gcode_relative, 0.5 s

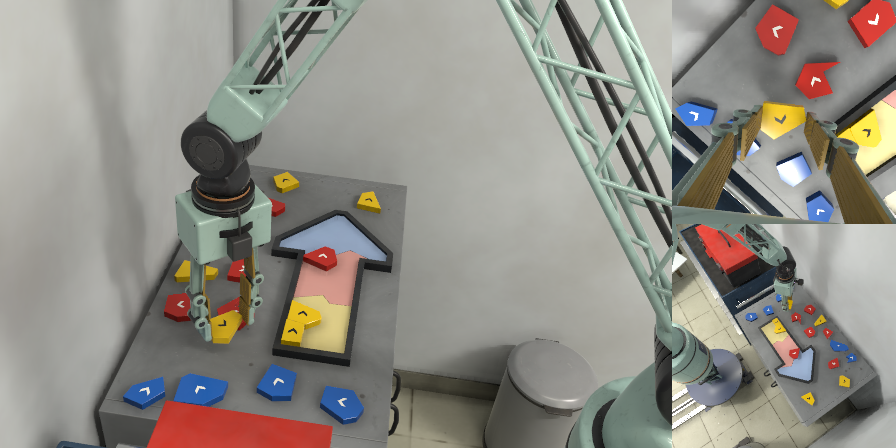R 698 -147 80, 1 0 -100, -75 -66 0, 63. Base. Camera 469 628 886, 6 -80 -60, -99 -14 8

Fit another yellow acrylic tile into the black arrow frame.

G91 G1 X-40.6 Y-44.2 Z1.9 A0.3 B0.3 C39.2 S55.1
